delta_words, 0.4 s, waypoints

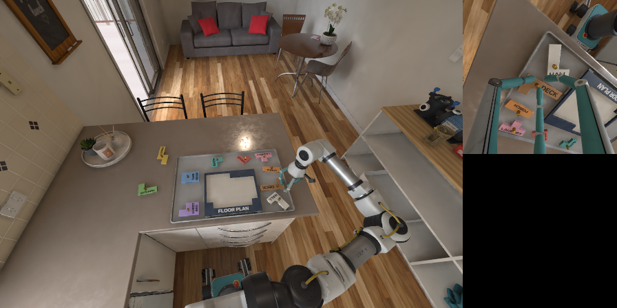R 289 873 437, -12 99 -3, -98 -12 -16, 25, tips 0 -19 199, 16 9 200, -16 9 200. Base. Camera 960, 0 80 60, 100 1 0

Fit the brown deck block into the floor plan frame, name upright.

R left 23 up 12 away 28 tipaway 2 ccw 5 tipright 7 close 1t500500500i500500500m500500500
